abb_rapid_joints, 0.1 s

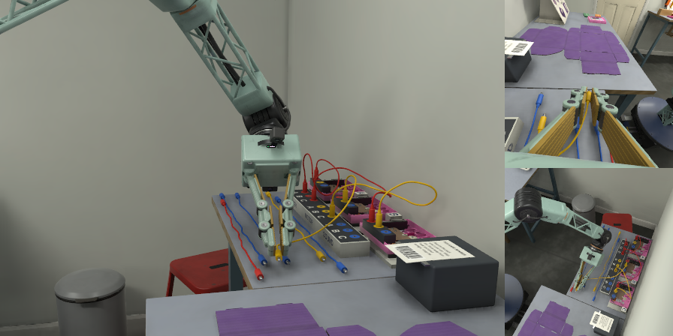R joints -32 58 82 -39 86 -30, 764 209 55, -12 -82 -56, -99 14 0, 10. Torso joints 36. Base. Camera 550 -659 385, 19 96 -21, 98 -19 0
MoveAbsJ [-32.2,57.8,81.7,-39.4,85.8,-29.7], vmax, fine, tool0;
g_MoveTo 10.0;
Set_torso [35.9];
Set_base [0.0,0.0,0.0];

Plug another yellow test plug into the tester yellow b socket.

MoveAbsJ [-29.6,51.8,82.8,-30.3,80.2,-31.1], vmax, fine, tool0;
g_MoveTo 0.0;
Set_base [0.0,0.1,0.0];
